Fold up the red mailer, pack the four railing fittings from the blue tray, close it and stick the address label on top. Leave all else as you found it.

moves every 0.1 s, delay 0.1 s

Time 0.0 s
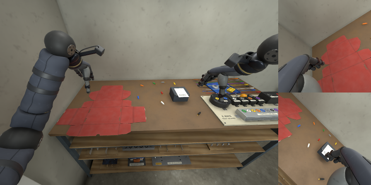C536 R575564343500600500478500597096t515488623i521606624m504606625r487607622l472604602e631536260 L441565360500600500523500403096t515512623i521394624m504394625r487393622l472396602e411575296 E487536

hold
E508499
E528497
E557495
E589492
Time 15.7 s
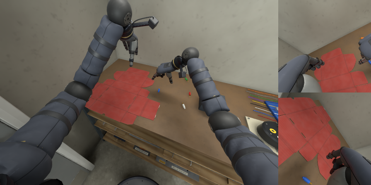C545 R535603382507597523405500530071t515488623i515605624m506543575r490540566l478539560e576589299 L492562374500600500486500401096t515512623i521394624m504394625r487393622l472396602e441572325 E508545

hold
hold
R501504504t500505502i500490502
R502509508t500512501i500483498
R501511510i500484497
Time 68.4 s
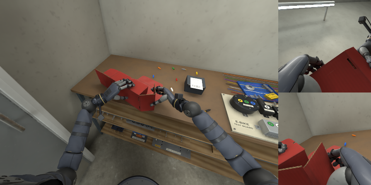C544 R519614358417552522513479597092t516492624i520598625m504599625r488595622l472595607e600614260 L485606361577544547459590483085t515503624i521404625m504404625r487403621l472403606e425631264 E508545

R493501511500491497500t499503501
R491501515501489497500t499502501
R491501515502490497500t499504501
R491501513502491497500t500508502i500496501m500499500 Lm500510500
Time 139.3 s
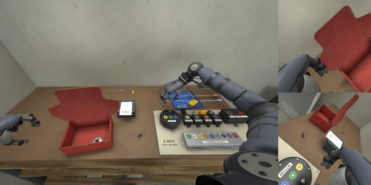C540 R551612370500600500401500488042t515518625i524575625m506576625r490540566l478539559e611573307 L395593305502597526494526404044t515483624i523424625m506423626r490460567l478461559e370589202 E478540

R546507529
R545509529
R545509529
R544509529
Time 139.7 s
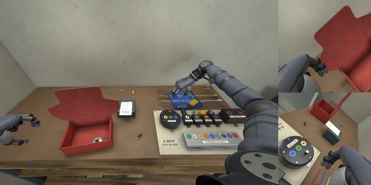C540 R571616382499600500401499489042t515518625i524575625m506576625r490540566l478539559e606574312 L395593305502597526494526404044t515483624i523424625m506423626r490460567l478461559e370589202 E478540

R542509527
R526506517
R509502506
hold
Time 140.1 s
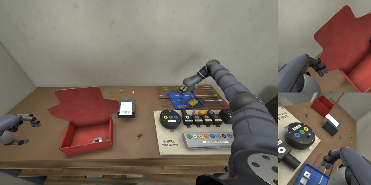C540 R582618389499600500401499489042t515518625i524575625m506576625r490540566l478539559e599573319 L395593305502597526494526404044t515483624i523424625m506423626r490460567l478461559e370589201 E478540

hold
R499517498
R498534498
R498541497
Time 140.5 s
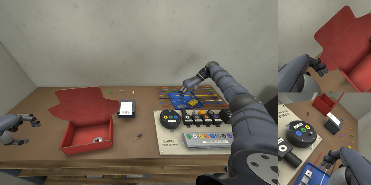C539 R582625389500600500401500489042t515518625i524575625m506576625r490540566l478539559e599575318 L395593305502597526494526404044t515483624i523424625m506423626r490460567l478461559e370589202 E478540

R498538497
R499533498
R499528499
R499524499
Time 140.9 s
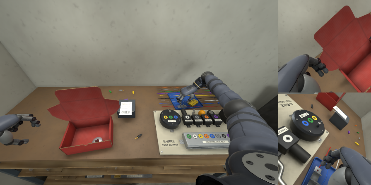C539 R582640388500600500401500489042t515518625i524575625m506576625r490540566l478539559e595581319 L395593305502597526494526404044t515483624i523424625m506423626r490460567l478461559e370589202 E478540

R500521500
R500513500
hold
Rt499501500
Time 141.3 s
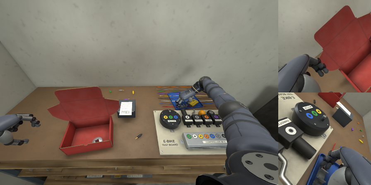C540 R582646388500600500401500489043t516518625i524575625m506576625r490540566l478539559e593583319 L395593305502597526494526404044t515483624i523424625m506423626r490460567l478461559e370589202 E478540

Rt499505500i500497500m500496500
Rt500506500i500496500m500495500
Ri500496500
Rt500505499i500496500m500495500
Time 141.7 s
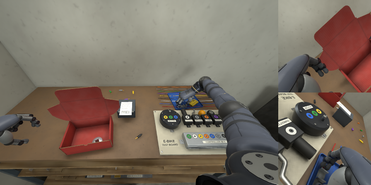C539 R582646388500600500401500489034t515522625i524571625m506571625r490540566l478539559e593583319 L395593305502597526494526404044t515483624i523424625m506423626r490460567l478461559e370589202 E478540

Rt500505499i500496500m500495500
Rt500504500i500496500m500495500
Rt500503500i500496500m500495500
Rt500503500i500496500m500498500
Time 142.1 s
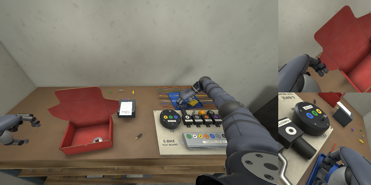C540 R581646388500600500401500489025t515526624i524567625m506566625r490540566l478539559e593583319 L395593305502597526494526404044t515483624i523424625m506423626r490460567l478461559e370589202 E478540

Rt500504500i500501500m500501500
Rt500506499i500499500m500498499
Rt501512497i499495499m500494498r500500497l501501498
Rt501516495i499491497m499490496
Rm499491497r500500497l501501497
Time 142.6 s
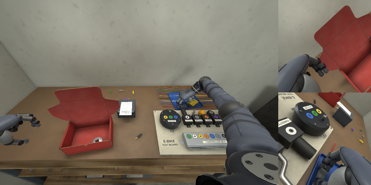C540 R582646388500600500401500489022t516529624i524566625m506565625r490540564l479540557e593583319 L395593305502597526494526404044t515483624i523424625m506423626r490460567l478461559e370589202 E478540

Rt501516496i499491498m499490497r500500497
Ri499491498m500491497l500500498
Rr500500497l500500498
hold
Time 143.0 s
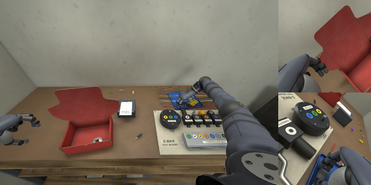C540 R581646388500600500401500489021t515528624i524565625m506565625r490540561l479540555e593583319 L395593305502597526494526404044t515483624i523424625m506423626r490460567l478461559e370589202 E478540

R500497500t501516495r500501497l500501498
R499483499e511492495
R497467498
R490458493r500501498l500501498
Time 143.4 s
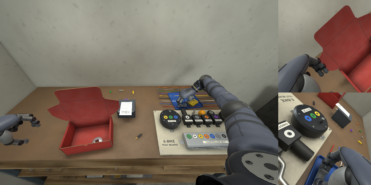C540 R581639388500600500401500489021t515528624i524565625m506565625r490541558l478541553e597580317 L395593305502597526494526404044t515483624i523424625m506423626r490460567l478461559e370589201 E478540

R482458488
R474460483
R468463480r500501499
R461471476
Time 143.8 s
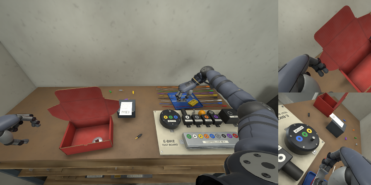C540 R570622381500600501401500489021t515528624i524565625m506565625r490542556l478542551e607576311 L395593305502597526494526404044t515483624i523424625m506423626r490460567l478461559e370589201 E478540

R457478473e513491490
R455484472e510492492
R454487471
R453491470
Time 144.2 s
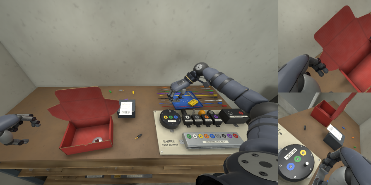C540 R551614369500600500401500489021t515528624i524565625m506565625r490542556l478542551e611573307 L395593305502597526494526404044t515483624i523424625m506423626r490460567l478461559e370589202 E478540

R453492471
R452495471
R452498470
R452500470
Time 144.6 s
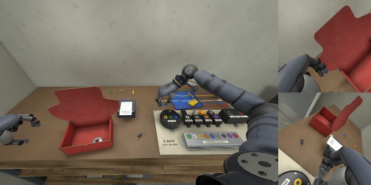C540 R531612357500600500401500489021t515528624i524565625m506565625r490542556l478542551e610575308 L395593305502597526494526404044t515483624i523424625m506423626r490460567l478461559e370589202 E478540

R452500471
R452501471500499500500
R453503470e478512515
R453505470e476512515
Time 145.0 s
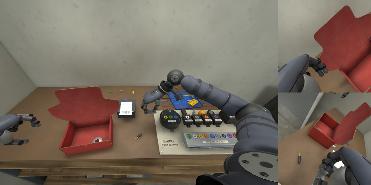C540 R510613344501600500401501488021t515528624i524565625m506565625r490542556l478542551e601581314 L395593305501597526494526404044t515483624i523424625m506423626r490460567l478461559e370589201 E478540

R452505471
R452506471
R451506474
R450505478
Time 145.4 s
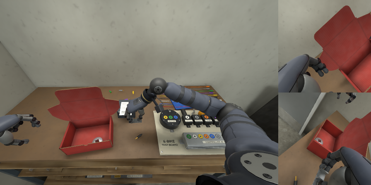C540 R489616332501600500401501488021t515528624i524565625m506565625r490542556l478542551e587588321 L395593305501597526494526404044t515483624i523424625m506423626r490460567l478461559e370589201 E478540

R448504482
R446504485
R445503487
R446503487
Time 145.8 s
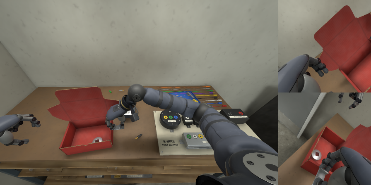C540 R466617325501600500401501488021t515528624i524565625m506565625r490542556l478542551e564593327 L395593305501597526494526404044t515483624i523424625m506423626r490460567l478461559e370589201 E478540

R446504487
R446504487
R446503487
R447504488500499501500
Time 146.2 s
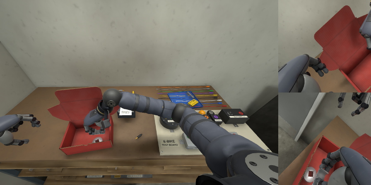C540 R442619320501600500401501488021t515528624i524565625m506565625r490542556l478542551e541594327 L395593305501597526494526404044t515483624i523424625m506423626r490460567l478461559e370589201 E478540

R450508489
R460516491
R472525494
R484534497
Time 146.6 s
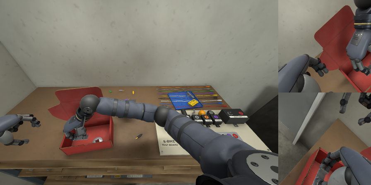C539 R424626316501600500401501487021t515528624i524565625m506565625r490542556l478542551e525596323 L395593305502597526494526404044t515483624i523424625m506423626r490460567l478461559e371589202 E478540

R493537499
R498534500e502512493
R499529500e502509495
R500525500
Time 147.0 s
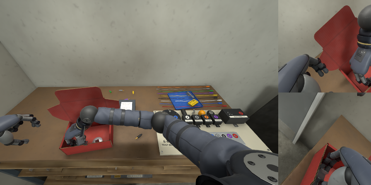C540 R422640315500600500401500487021t515528624i524565625m506565625r490542556l478542551e524601320 L395593305502597526494526404044t515483624i523424625m506423626r490460567l478461559e370589201 E478540

R500522500
R500513500
hold
hold
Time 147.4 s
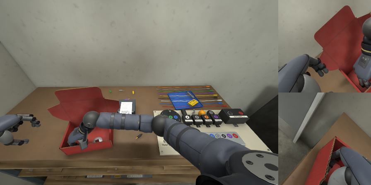C540 R422646316500600500401500487022t515528624i524565625m506565625r490542556l478542551e525603318 L395593305502597526494526404044t515483624i523424625m506423626r490460567l478461559e370589202 E478540

hold
Rt501508498i499496499m500496499
Rt500499500i500499500m500499500
Rt500499500i500502500m500502500
Rt500498500i500503500m500503500
Rt500497500i500504500m500504500
Rt500496500i500504500m500505500r500499502l500499501
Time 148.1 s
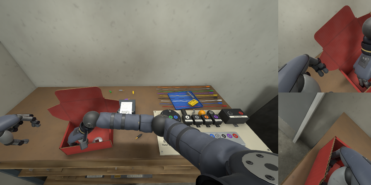C540 R422646316500600500401500487027t515525624i524568625m507568625r490542556l478542551e525603318 L395593305502597526494526404044t515483624i523424625m506423626r490460567l478461559e370589201 E478540

Rt500496500r500497503l500500503
Rt500496500r500499506l500499504
R501490500r500499504l501497504
R501471500t500499500r500500503l501498505
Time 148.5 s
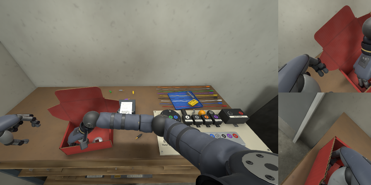C540 R422645315500600500401500487035t515521624i524571625m507571625r490540561l478540555e525602318 L395593305502597526494526404044t515483624i523424625m506423626r490460567l478461559e370589201 E478540

R503456501500501500500t500493500i500508500m500508500r500500502
R508452501500503500500t500492500i500509500m500509500r500500502
R518457503500504500500r500500502l500500502
R530468507500505499500t500497500r500500502
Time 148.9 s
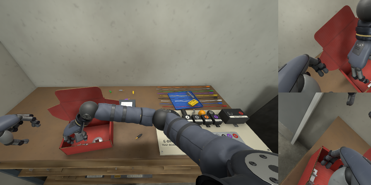C539 R426626316500600500400500491050t515514624i524579625m507580625r490540564l479539559e527596324 L395593305502597526494526404044t515483624i523424625m506423626r490460567l478461559e370589202 E478540

R541480510500507499500r500500502
R550489512499508500500
R554494512499508500500
R555495513500508500500
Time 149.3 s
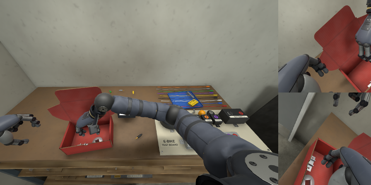C540 R446619321500600500400500502052t515513624i524580625m507580625r490540566l478539560e546596327 L395593305502597526494526404044t515483624i523424625m506423626r490460567l478461559e370589201 E478540

R555495513500507499500e555495501
R555495513499507499500
R555495513500508500500
R555496513500508500500
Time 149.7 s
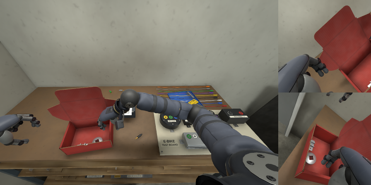C540 R470617326499600500401499514052t515513624i524580625m507580625r490540566l478539560e570594325 L395593305502597526494526404044t515483624i523424625m506423626r490460567l478461559e370589201 E478540

R552496517500507499500
R546496524499506499500
R539496533499506499500
R533496542500505500500
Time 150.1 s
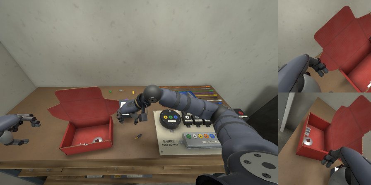C539 R490615336500600500403500524052t515513624i524580625m507580625r490540566l478539560e589588319 L395593305502597526494526404044t515483624i523424625m506423626r490460567l478461559e370589202 E478540

R528497548500504500500
R527497550500504500500
R526497550500504500500
R527497550500504499500
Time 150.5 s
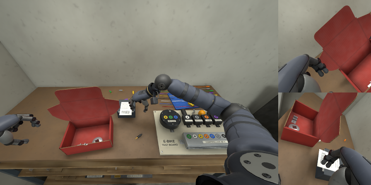C540 R502614357499600500404499530052t515513624i524580625m507580625r490540566l478539560e595584318 L395593305502597526494526404044t515483624i523424625m506423626r490460567l478461559e370589201 E478540

R527497550500503499500
R526497550501503500500
R526497549501504500500
R528497548500504500500
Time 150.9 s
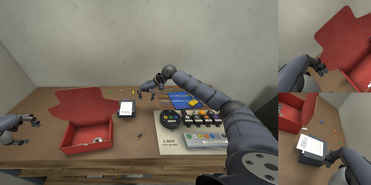C540 R514613379500600500406500534052t515513624i524580625m507580625r490540566l478539560e593582320 L395593305502597526494526404044t515483624i523424625m506423626r490460567l478461559e370589201 E478540

R531497542500505500500
R537498531501506500500
R546499519501507499500e517491492
R553499508501507499500e526490485
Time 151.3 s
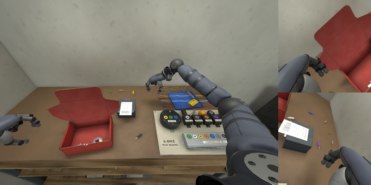C540 R530612393500600500409500542052t515513624i524580625m507580625r490540566l478539560e595579320 L395593305502597526494526404044t515483624i523424625m506423626r490460567l478461559e370589201 E478540

R556499502500508500500e529490481
R556500500500508500500e529490478
R556501500500508500500e527489478
R556500500500508500500
